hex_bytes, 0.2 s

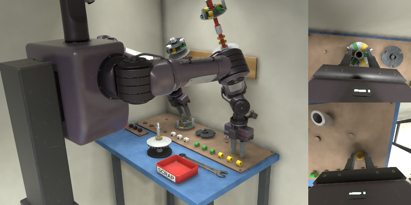R 313 602 1116, 0 100 0, 62 0 -79, 29. L 128 541 1451, 33 91 26, 62 0 -79, 46. Base. Camera 1472, -2 31 95, 100 5 0

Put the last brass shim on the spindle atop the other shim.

8008027DA800800800FF780080080080080080093C800800800
